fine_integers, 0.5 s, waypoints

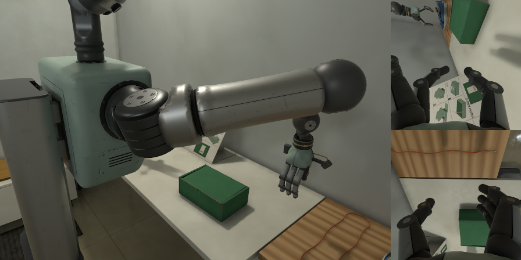R 593 -292 205, 9 0 -100, -99 -7 -9, 87, tips 0 -53 145, 23 52 146, 0 52 147, -23 51 147. L 509 359 187, 32 -89 -34, -14 31 -94, 29, tips 0 26 146, 23 -103 129, 0 -21 147, -23 -102 129. Base. Camera -161 -653 702, 59 71 -38, 78 -63 2
59264,-29175,20538,-22535,20910,-1054,8724,0,-5302,14523,2303,5153,14640,0,5192,14682,-2303,5137,14683,50855,35850,18724,-4492,23901,-16879,2866,0,2585,14552,2303,-10280,12881,0,-2051,14674,-2303,-10231,12947,0,0,0

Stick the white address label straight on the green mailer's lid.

59322,-29102,20420,-22534,20914,-1040,8794,0,-5295,14516,2303,5166,14634,0,5194,14669,-2303,5150,14678,49772,44834,15462,-12323,21252,-17625,2358,0,2184,14529,2303,-10301,12878,0,-1972,14676,-2303,-10246,12932,9,2,0
